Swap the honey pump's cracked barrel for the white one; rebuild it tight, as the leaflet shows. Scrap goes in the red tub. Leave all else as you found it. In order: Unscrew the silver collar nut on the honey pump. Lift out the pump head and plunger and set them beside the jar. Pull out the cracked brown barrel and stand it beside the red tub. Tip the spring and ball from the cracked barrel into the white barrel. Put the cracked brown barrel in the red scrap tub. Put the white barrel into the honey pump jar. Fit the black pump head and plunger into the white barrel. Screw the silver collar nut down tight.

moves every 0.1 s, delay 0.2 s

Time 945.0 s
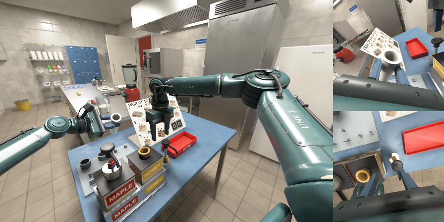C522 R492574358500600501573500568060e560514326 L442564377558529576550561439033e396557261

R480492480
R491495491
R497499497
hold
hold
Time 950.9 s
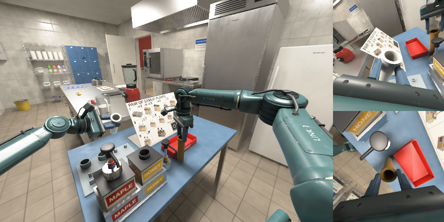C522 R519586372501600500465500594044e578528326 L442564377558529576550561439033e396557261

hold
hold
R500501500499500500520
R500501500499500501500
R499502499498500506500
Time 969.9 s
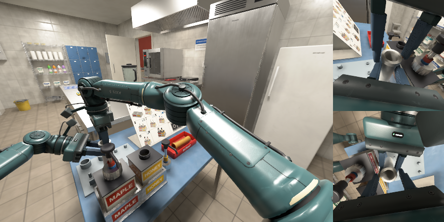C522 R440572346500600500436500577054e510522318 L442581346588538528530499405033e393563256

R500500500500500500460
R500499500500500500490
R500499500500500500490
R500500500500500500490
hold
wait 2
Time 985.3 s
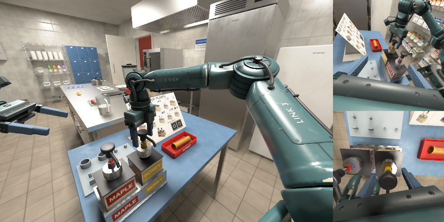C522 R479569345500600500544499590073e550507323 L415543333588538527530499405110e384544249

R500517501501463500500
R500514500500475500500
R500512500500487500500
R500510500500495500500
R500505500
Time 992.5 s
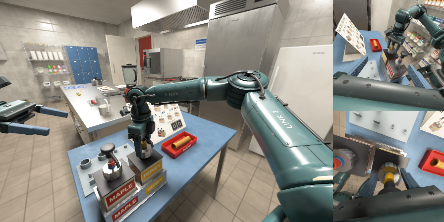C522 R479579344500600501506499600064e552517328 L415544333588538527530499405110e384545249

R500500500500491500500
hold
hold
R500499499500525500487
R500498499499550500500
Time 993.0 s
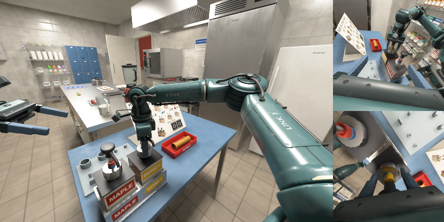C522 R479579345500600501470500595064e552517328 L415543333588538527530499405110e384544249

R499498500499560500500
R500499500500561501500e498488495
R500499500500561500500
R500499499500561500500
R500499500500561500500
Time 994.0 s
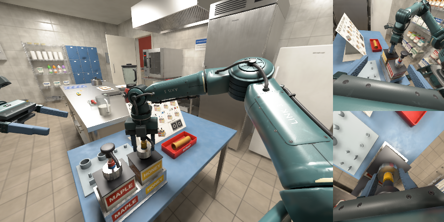C522 R479579344500600500600500496057e549508324 L415544333588538527530499405110e384544249

R500501500500444500500e504511506
R500501501500440500500
R500500500500439500500
R501500500500439500500
R501500500501439500500e503508504
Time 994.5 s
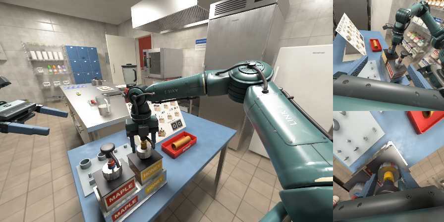C522 R479579344500600500586500552064e550512326 L415544333588538527530499405110e384545249

R500500500501439500500
R500500500500439500500
R500500501500447500488
R500500501500489500500e500501500
R500500500500534500500
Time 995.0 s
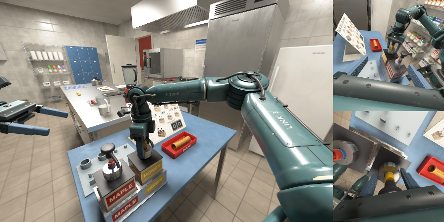C522 R479579344500600500492500600064e552518328 L415544333588538527530499405110e384545249

R500500499500557500500
R500500499499561500500e498488495
R500500500499561500494
R500501500500561500500
R500501500500561500500
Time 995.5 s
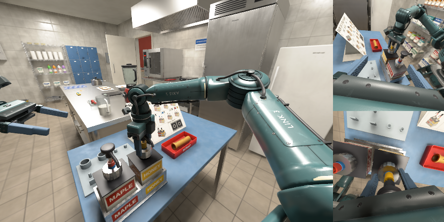C522 R479579344500600500547500588057e551514327 L415544333588538527530499405110e384544249

R500500499499561500500e496487493
R500500499499561501500
R500501500500552500510
R500500500500511500507
R500500500500467500500
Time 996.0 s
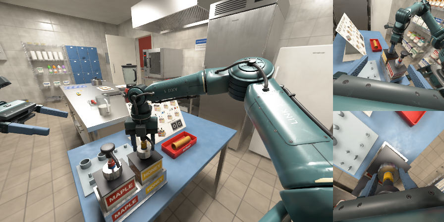C522 R479579344500600500600500496057e549508324 L415544333588538527530499405110e384545249

R500500500500444501500
R500500501500439501500e504511506
R500500501501439500500
R500500500501439500500
R500500500500439500500
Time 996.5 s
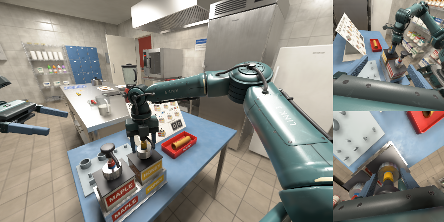C522 R479579344500600500586500552064e550512326 L415544333588538527530499405110e384544249

R500500500500439500500e502509504
R500500500500439500500
R500499500500447500487
R500500501500489500500
R500500500500534500500e499493497
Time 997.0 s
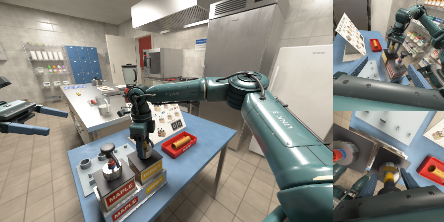C522 R479579344500600500502500600064e551516328 L415544333588538527530499405110e384545249

R500501500500556500500
R500501500500561500500
R500501500500561500500e497489495
R500501500500561500500
R500501499499561500500
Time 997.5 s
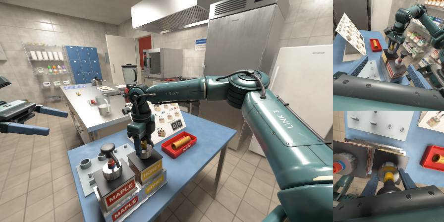C522 R479579345500600500547500588057e551515327 L415544333588538527530499405110e384545249

R500501499499561500500
R500501499499561500500e495487493
R500501500500553500510
R500501500500511500507
R500500500500466500500
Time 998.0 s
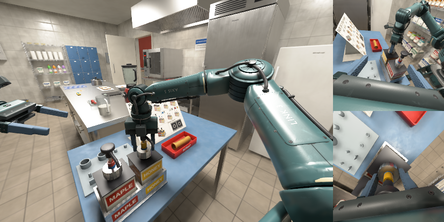C522 R479579344500600500600500496057e549508324 L415543333588538527530499405110e384544249

R500499500500444500500
R500499501500440500500
R500500501500439500500e504509505
R500500500500439500500
R500500500500439501500
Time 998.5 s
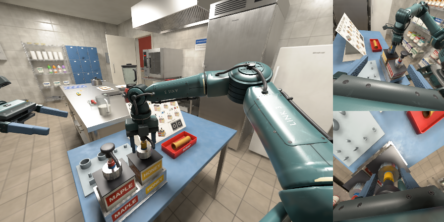C522 R479579344500600500591500542064e550511325 L415543333588538527530499405110e384544249

R500500500501439501500
R500500500501439500500e502508503
R500500500500443500500
R500500500500464500500
R501500500500487500500
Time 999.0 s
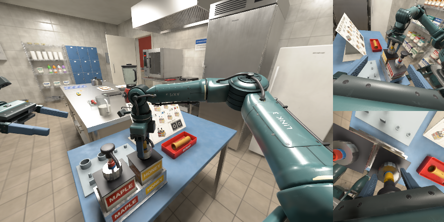C522 R479579344500600500491500600064e552518328 L415544333588538527530499405110e384545249

R500500500
R500500500500500500500
hold
R500500500500504500487
R500500500500525500500
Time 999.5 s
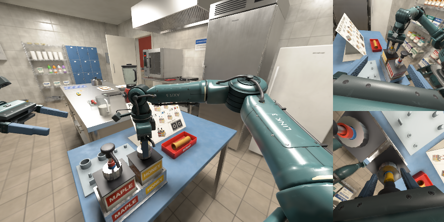C522 R479579344500600500470500595064e552518328 L415544333588538527530499405110e384545249

R499500500500547500500e498491496
R500500500500559500500
R500500500499561500500
R500500500499561500500
R500500500500561500500e496488495
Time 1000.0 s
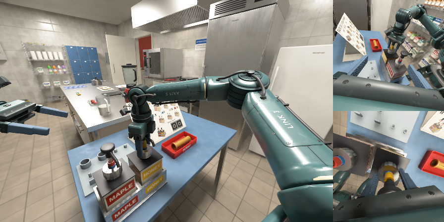C522 R479579344500600500537500593057e551515327 L415543333588538527530499405110e384544249

R500501500500561500500
R500500500500561500500
R500500500499561500500e496487493
R500500500499553501510
R500500500500511500507
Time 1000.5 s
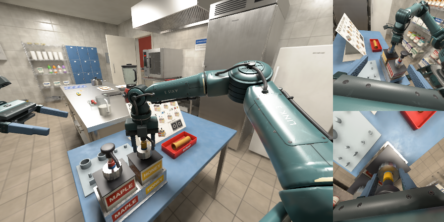C522 R479579344500600500600500507057e550510325 L415544333588538527530499405110e384544249

R500500500501466500500
R500500500500444500500
R500500500500439500500
R500500500500439500500e503510505
R500500500501439500500
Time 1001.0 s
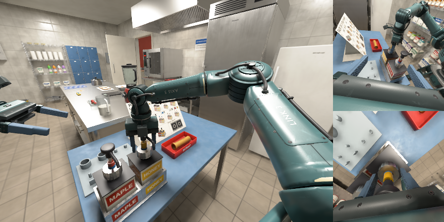C522 R479579344500600500591500542064e550512326 L415544333588538527530499405110e384545249

R500500500501439500500
R500500500500439500500
R500500501500439500500e502508503
R500500501500447500487
R500499500500489500500
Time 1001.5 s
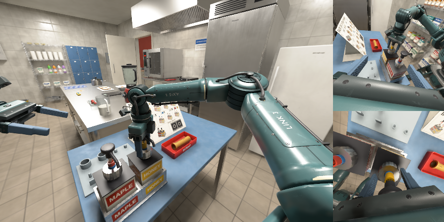C522 R479579344500600500513500599064e551516328 L415544333588538527530499405110e384545249

R500500500500534500500
R500500499500556500500e499490496
R500500499499561500500
R500501500499561500500
R500501500500561500500e496489495
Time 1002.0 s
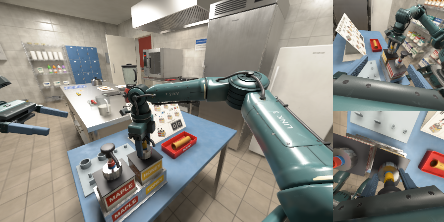C522 R479579344500600500536500593057e551516327 L415544333588538527530499405110e384545249

R500501500500561500500
R500501500499561501500
R500501499499561501500e497487493
R500501499500553500510
R500500500500511500507
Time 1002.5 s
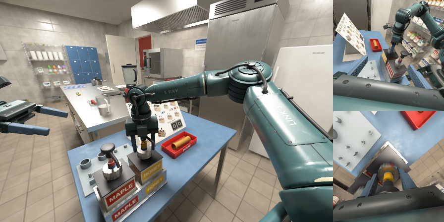C522 R479579345500600500600500496057e549509324 L415544333588538527530499405110e384545249

R500500500500466500500
R500500501500444500500
R500500500500439500500
R500499500500439500500
R500499500500439500500e503509504
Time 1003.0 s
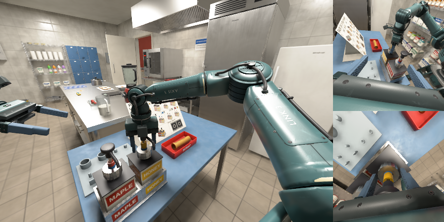C522 R479579344500600500595500532064e550510325 L415543333588538527530499405110e384544249

R500500500500439501500
R500500500500439501500
R500500501501440500500e502508503
R500500501501448500487
R500500500500488500500
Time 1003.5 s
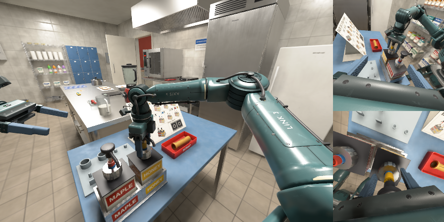C522 R479579344500600500502500600064e552517328 L415543333588538527530499405110e384544249

R500500500499533500500
R500500500500557500500e498490496
R500501499500561500500
R500500499499561500500
R500500500499561500500e496488495
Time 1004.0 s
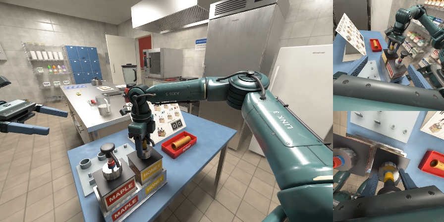C522 R479579345500600501547500588057e551515327 L415543333588538527530499405110e384544249

R500501500499561500500
R500501500500561500500
R500501499500561500500
R500501499499553501510e497489494
R500500500500512501507
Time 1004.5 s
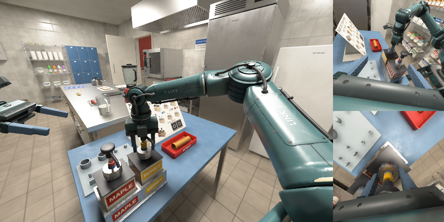C522 R479579345500600500600500508057e550510325 L415544333588538527530499405110e384545249

R500499501500468500500
R500500500500446500500
R500500500500442500500
R500500500501442500500
R500499501501441500500e503508504
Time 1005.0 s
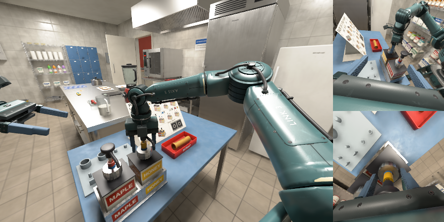C522 R479579344500600500596500529064e550510325 L415544333588538527530499405110e384544249

R500500500500441500500
R500500500500442500500
R500500500500442500500
R500500500500445500500e502507502
R500500500500465500500
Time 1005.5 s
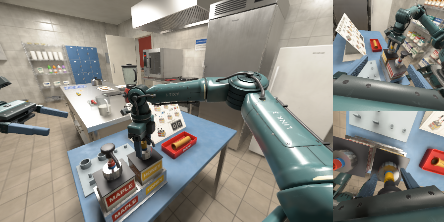C522 R479579344500600500520500598064e551516328 L415544333588538527530499405110e384545249

hold
hold
R500500500500500500500
hold
R500500500500504500489
R500500500500523500500
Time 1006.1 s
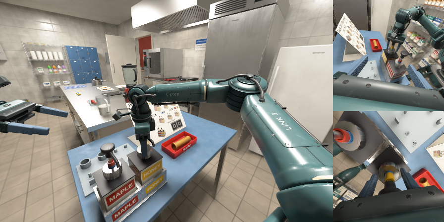C522 R479579344500600500478500598064e552518328 L415543333588538527530499405110e384544249

R500500500500544500500
R500500500500554500500
R500500500500556500500e498489496
R500500500500556500500
R500500500500556500500
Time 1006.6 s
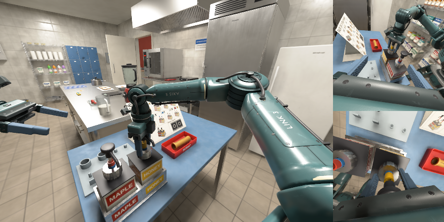C522 R479579344500600500540500592057e551516327 L415543333588538527530499405110e384544249

R500500500499556500500e497490495
R500500500499554500500
R500500500500541500500
R500500500500527500500
R500500500500520500500
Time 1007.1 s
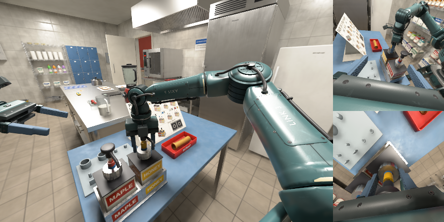C522 R479579345500600500599500511057e550510325 L415544333588538527530499405110e384545249

R500500500500518500500
R500500500500518500500
R500500500500517500500
R500500500500511500500
hold
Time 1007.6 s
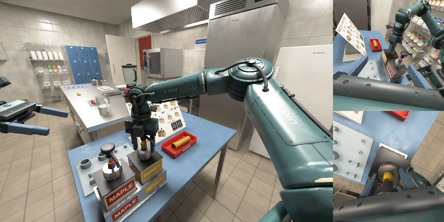C522 R479579345500600500598500479057e549509324 L415544333588538527530499405110e384545249

hold
R500500500500477500510
R500500500500455500506e503506503
R500500500500445500500
R500500500500444500500
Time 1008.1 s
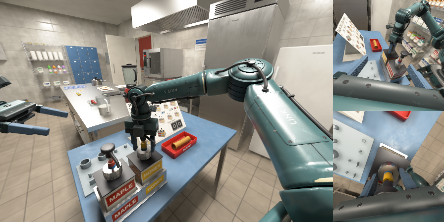C522 R479579344500600500600500505063e550510324 L415544333588538527530499405110e384544249

R500500500500444500500
R501499500500444501500
R500499500500444501500e503507503
R500500500501444500500
R500500500501444500500
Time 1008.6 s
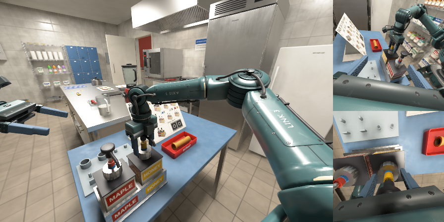C522 R479579344500600499556501583063e551514327 L415544333588538527530499405110e384544249

R500500500500448500500
R500500500500467500500
R500500500500487500500
hold
hold
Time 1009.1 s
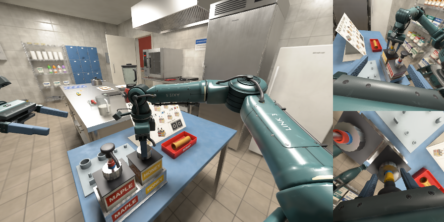C522 R479579344500600500479500598063e552518328 L415543333588538527530499405110e384544249

R500500500500524500490
R500500500500546500500e499490496
R500500500500555500500
R500501500500556500500
R500501500500495500500
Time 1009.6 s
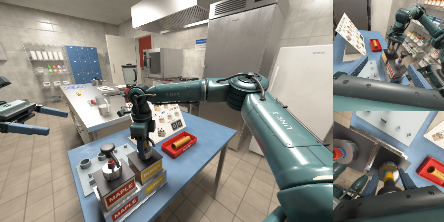C522 R479579344500600500520500598056e552517328 L415543333588538527530499405110e384544249

hold
hold
hold
hold
R500504500499500500509
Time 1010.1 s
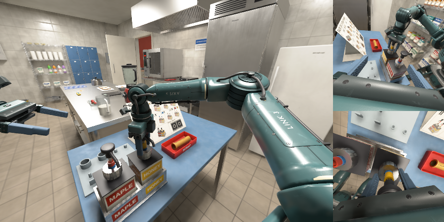C522 R479578345500600501526500597055e552516328 L415543333588538527530499405110e384545249

R501506500499500499490
R501505500499500499490
R500501500500499500460
R500501500500499500490
R500501500500500500490
R500501500500500500490
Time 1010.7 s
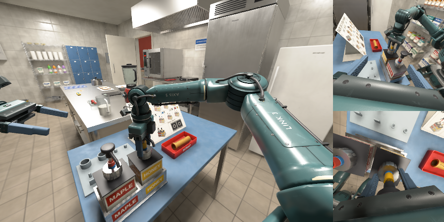C522 R479579344500600500526500597057e551517328 L415543333588538527530499405110e384544249

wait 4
R500501500500503500500
R500501500500507500500
R500501500500510500500e499495498
R500501500500511500500
R500500500500498500500
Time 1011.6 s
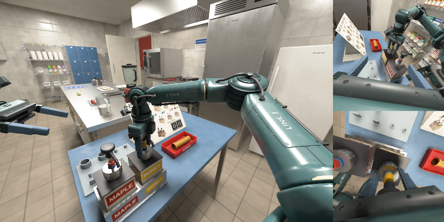C522 R479579344500600500532500595057e551516328 L415543333588538527530499405110e384544249

hold
hold
hold
hold
R500500500500499500510
R500499500500499500507
